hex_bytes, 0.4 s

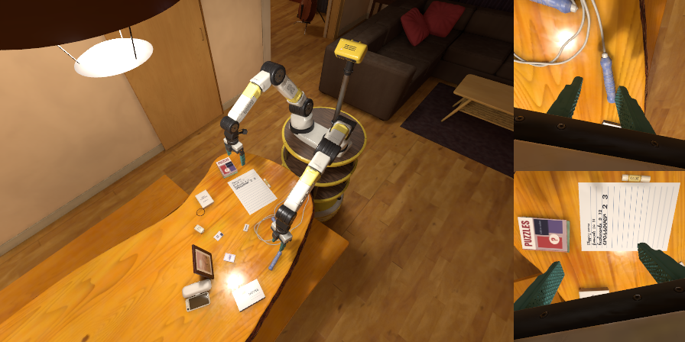R -183 1084 928, 0 100 0, 71 0 -70, 110. L 42 1233 457, -13 98 -14, 55 -5 -83, 50. Camera 2104, -4 79 61, 100 6 0

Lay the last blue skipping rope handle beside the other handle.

7FC80080280080080000078E8DE9E679975D37B8B3
